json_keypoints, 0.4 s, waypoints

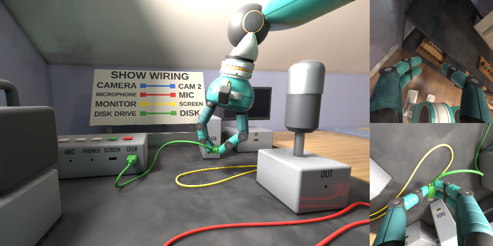R 484 -220 842, 21 12 -97, 61 76 23, 9, tips 0 -13 144, 12 12 146, -12 13 146. L 237 236 547, 68 -18 -72, 23 -87 44, 40, tips 0 29 145, 12 -28 146, -12 -28 146. Base. Camera 178 -32 937, 93 -35 -12, -35 -94 0
{"right": {"points": [459.0, -234.4, 958.2, 475.6, -231.2, 838.5, 493.3, -209.4, 845.1], "thumb": [0.0, -13.4, 144.0], "index": [11.5, 11.7, 145.6], "middle": [-11.5, 13.3, 145.8]}, "left": {"points": [156.0, 257.9, 633.0, 244.0, 210.3, 560.2, 230.1, 262.5, 534.1], "thumb": [0.0, 29.3, 145.3], "index": [11.5, -27.7, 146.3], "middle": [-11.5, -28.0, 146.5]}, "base": [0.0, 0.0, 0.000]}

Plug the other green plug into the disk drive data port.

{"right": {"points": [493.5, -259.2, 951.8, 503.8, -246.5, 832.5, 508.5, -227.5, 836.6], "thumb": [0.0, 8.1, 133.5], "index": [11.5, -4.9, 138.1], "middle": [-11.5, -5.7, 137.8]}, "left": {"points": [156.0, 257.8, 633.0, 244.1, 210.3, 560.2, 230.2, 262.4, 534.2], "thumb": [0.0, 29.2, 144.8], "index": [11.5, -27.5, 146.4], "middle": [-11.5, -27.9, 146.9]}, "base": [-0.1, 0.0, 0.000]}
